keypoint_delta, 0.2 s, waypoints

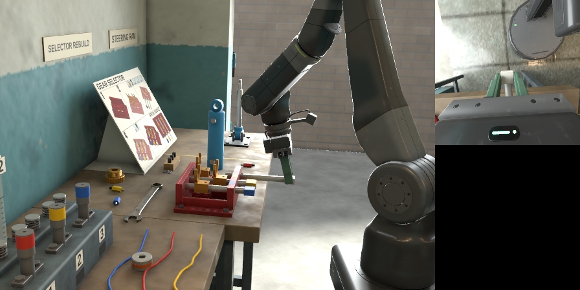R 200 419 1225, 26 97 -4, -15 0 -99, 26. Base. Camera 477, 1 27 96, 100 -3 0

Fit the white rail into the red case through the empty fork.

R468499505495501475502501525 B500500500
